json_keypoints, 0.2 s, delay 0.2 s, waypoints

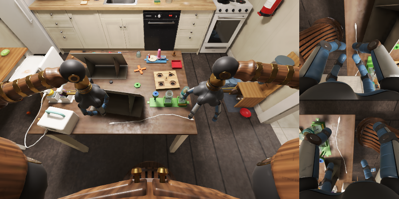R 448 -267 329, 0 0 -100, -71 71 0, 133, tips 0 -78 187, 96 0 185, 0 75 187, -94 0 185. L 438 273 320, -1 -1 -100, 71 70 -1, 32, tips 0 26 179, 26 0 179, 0 -26 179, -26 0 179. Base. Head 0 57. Camera 106 0 939, 54 0 -84, 0 -100 0
{"right": {"points": [447.9, -267.6, 448.7, 501.9, -321.7, 328.7, 393.9, -213.3, 328.7], "thumb": [0.0, -77.8, 187.3], "index": [95.9, -0.2, 185.0], "middle": [0.0, 74.8, 187.1], "ring": [-94.3, 0.0, 185.2]}, "left": {"points": [439.5, 273.3, 439.9, 456.7, 290.8, 319.6, 419.7, 254.4, 320.2], "thumb": [0.0, 25.7, 179.2], "index": [26.1, 0.2, 179.3], "middle": [0.0, -25.8, 179.0], "ring": [-26.2, 0.4, 179.0]}, "base": [0.0, 0.0, 0.000], "head": [0.001, 0.999]}

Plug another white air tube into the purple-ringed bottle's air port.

{"right": {"points": [447.9, -268.3, 449.0, 523.9, -344.3, 328.9, 371.9, -191.7, 329.2], "thumb": [0.0, -111.6, 178.8], "index": [136.2, -0.2, 165.3], "middle": [0.0, 109.2, 179.1], "ring": [-136.5, 0.0, 164.9]}, "left": {"points": [439.5, 272.7, 439.6, 456.9, 290.4, 319.3, 419.7, 253.8, 319.9], "thumb": [0.0, 26.0, 179.2], "index": [26.2, -0.3, 179.2], "middle": [0.3, -26.5, 178.8], "ring": [-26.5, 0.3, 179.0]}, "base": [0.0, -0.6, 0.000], "head": [-0.002, 0.999]}
